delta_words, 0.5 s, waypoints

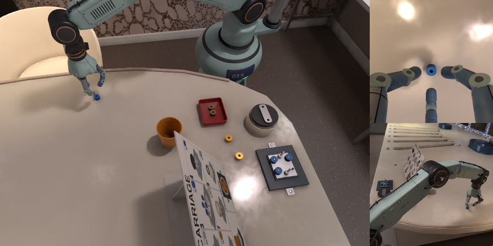R -342 664 584, 0 100 -1, 91 0 -41, 36, tips 0 -26 146, 22 13 146, -23 13 146. Base. Camera 723, 0 84 54, 100 -1 0

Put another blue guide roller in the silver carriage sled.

R right 1 down 44 near 8 tipaway 0t500500500i500500500m500500500 B500500500
